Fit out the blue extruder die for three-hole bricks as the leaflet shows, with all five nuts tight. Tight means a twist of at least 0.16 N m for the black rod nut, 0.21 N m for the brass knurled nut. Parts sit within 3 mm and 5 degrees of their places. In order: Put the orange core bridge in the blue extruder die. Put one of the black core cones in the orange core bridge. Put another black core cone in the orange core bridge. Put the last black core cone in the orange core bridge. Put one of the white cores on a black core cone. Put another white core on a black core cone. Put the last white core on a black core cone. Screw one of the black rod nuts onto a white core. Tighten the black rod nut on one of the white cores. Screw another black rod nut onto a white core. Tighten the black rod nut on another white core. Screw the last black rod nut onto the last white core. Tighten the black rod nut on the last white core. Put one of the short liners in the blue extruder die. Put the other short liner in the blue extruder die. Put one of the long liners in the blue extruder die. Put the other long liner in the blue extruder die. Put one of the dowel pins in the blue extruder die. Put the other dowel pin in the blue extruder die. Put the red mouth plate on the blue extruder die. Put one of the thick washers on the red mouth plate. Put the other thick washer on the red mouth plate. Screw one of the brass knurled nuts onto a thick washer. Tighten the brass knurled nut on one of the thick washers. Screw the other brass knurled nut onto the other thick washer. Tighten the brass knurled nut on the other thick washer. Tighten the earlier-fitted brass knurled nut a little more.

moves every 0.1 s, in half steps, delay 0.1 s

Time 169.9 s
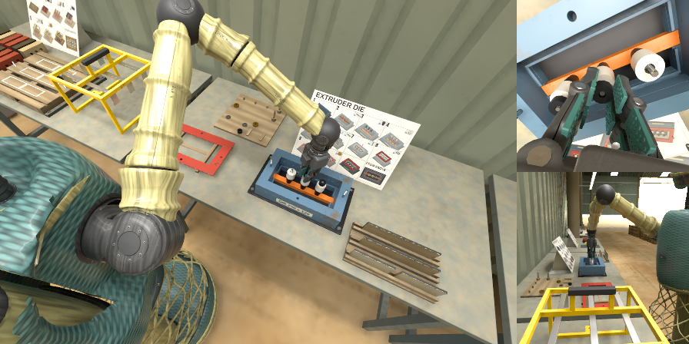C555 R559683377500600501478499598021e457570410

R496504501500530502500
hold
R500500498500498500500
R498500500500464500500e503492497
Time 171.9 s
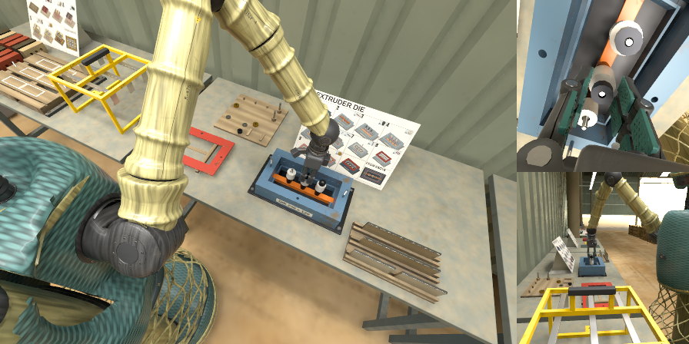C555 R559683377500600500487500401035e483532376

R500500500500392500500
R500498500500392500500e552468429
R500498498502394500500
R498498498502394500500
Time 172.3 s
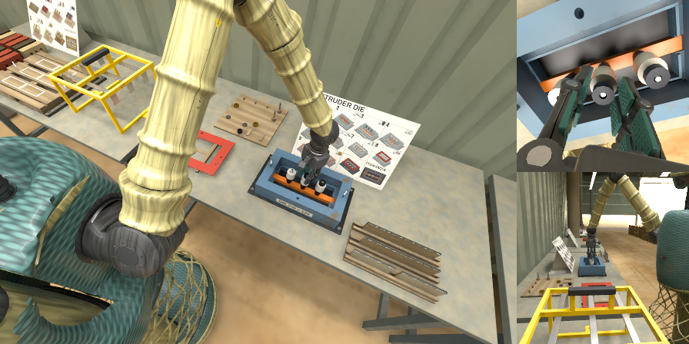C555 R559684377500600500564500423035e495525360

R498500500500392500500e546484436
R500500500500392498500
R500498502500392498500
R500498500500394500500
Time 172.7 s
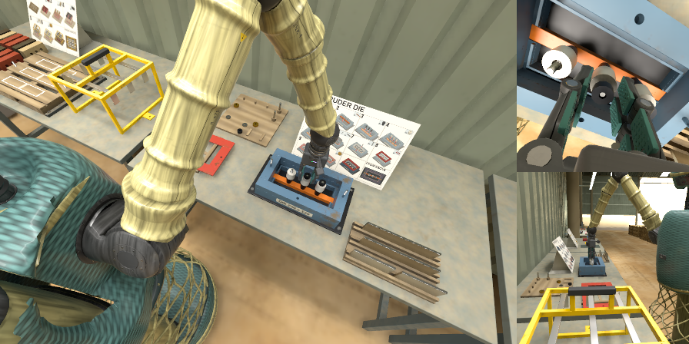C555 R559684377500600500600500493035e505522346

R498498498500394500500
R500500500500392500500e545500440
R500498500500392500500
R500498500500392500500
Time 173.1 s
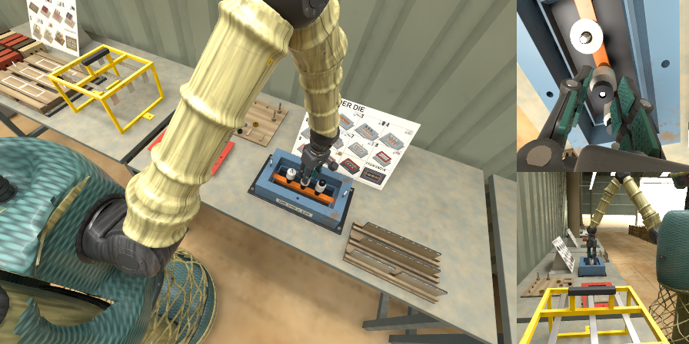C555 R559684377500600501574500567035e515522332

R498500500500392500500
R500500500500392500500
R500500500500394500500e548518437
R500498500500394500500
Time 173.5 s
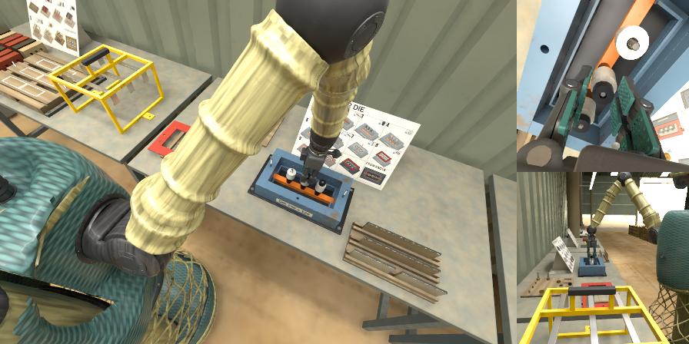C555 R559684377499600500502500600035e527526318

R498498500500396500500
R498500500500428498500
R500500500500472498500
R498498502
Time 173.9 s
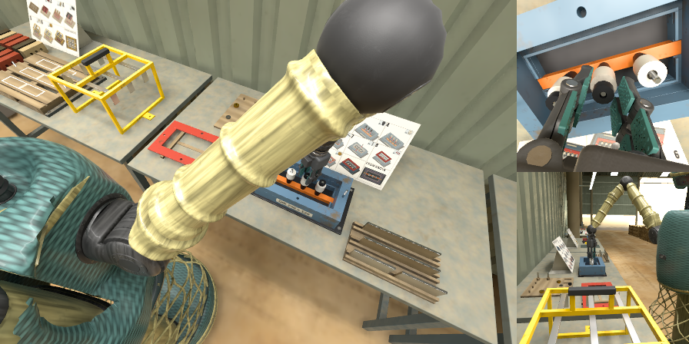C555 R559684376500600501443499582035e534530308

R496498501500500500466
hold
hold
hold
